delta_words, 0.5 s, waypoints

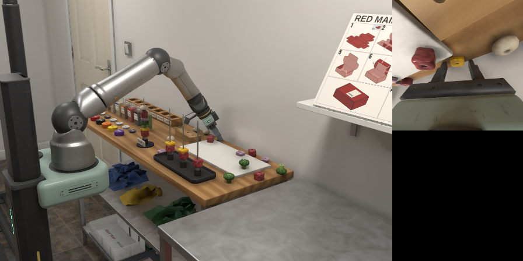R 109 634 1840, 53 85 5, -10 0 100, 52. Base. Camera 1532, 0 31 95, 100 0 0

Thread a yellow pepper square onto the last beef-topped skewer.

R down 2 tipaway 0 close 21 B500500500
